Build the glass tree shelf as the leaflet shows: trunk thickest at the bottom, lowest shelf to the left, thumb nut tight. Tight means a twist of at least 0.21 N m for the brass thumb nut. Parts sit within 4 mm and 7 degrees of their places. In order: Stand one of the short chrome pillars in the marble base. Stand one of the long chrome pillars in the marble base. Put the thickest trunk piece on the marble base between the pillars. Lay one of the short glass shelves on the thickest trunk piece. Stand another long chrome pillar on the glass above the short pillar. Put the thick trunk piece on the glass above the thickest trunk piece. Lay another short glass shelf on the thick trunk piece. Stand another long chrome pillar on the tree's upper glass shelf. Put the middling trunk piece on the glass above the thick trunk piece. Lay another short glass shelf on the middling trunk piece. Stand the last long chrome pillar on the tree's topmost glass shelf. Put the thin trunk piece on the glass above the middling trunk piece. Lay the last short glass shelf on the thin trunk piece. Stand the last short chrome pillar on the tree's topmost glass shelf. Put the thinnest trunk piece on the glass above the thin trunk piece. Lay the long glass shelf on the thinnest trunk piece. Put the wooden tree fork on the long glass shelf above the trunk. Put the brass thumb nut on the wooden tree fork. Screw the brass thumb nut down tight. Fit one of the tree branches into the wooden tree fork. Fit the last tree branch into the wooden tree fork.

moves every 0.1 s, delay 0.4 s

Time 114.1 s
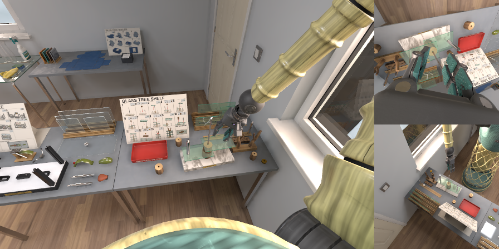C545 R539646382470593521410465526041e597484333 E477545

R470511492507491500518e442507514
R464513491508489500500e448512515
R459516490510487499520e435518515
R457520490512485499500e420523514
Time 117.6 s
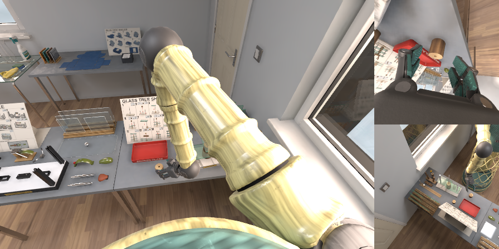C545 R471704371444571543439500420072e484545364 E477545

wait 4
R494507504
R487515509
R484520512
R484520512
R484519511
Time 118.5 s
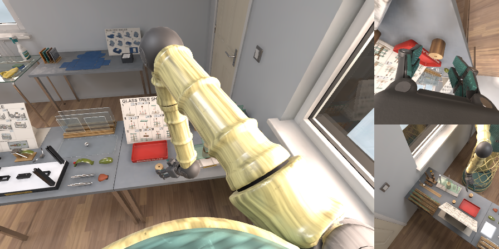C545 R471705371444571543439500420072e484545364 E477545

R485517511
R490513507
R494507505
R498503502
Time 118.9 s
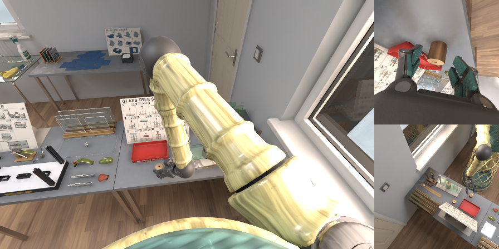C545 R465712376444571543439500420072e483552364 E477545

hold
hold
R500500500500500500460
R500500500500500500460
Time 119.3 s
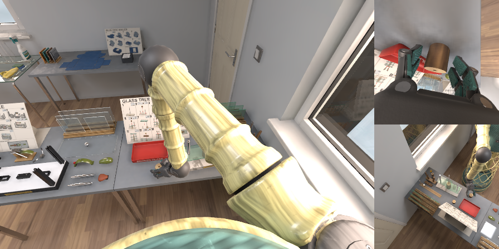C545 R460718379444571543440500420072e481557364 E477545

R500500500500500500460
R500500500500500500460
R500500500500500500490
R500500500500500500490
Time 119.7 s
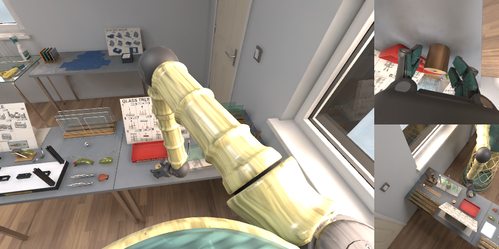C545 R460718380444571543440500420071e481557364 E477545

R500500500500500500490
hold
hold
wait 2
R501485500
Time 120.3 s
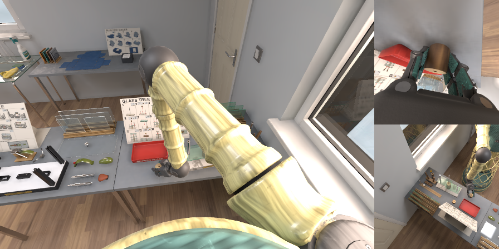C545 R460718380444571542440499420044e481557365 E477545

R503470500
R508457503499499499500
R515451506498498500500
R522450510496497500500
R526452511495497500500e537447499
R528453511496497499500e539448496
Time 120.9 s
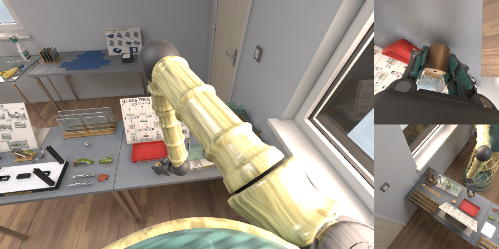C545 R461712380444571543439500420044e482551363 E477545

R527452511497498499500e542449494
R528452512498500499500e542451491
R529453512498503499500e539452486
R530454512500505499500e533455482
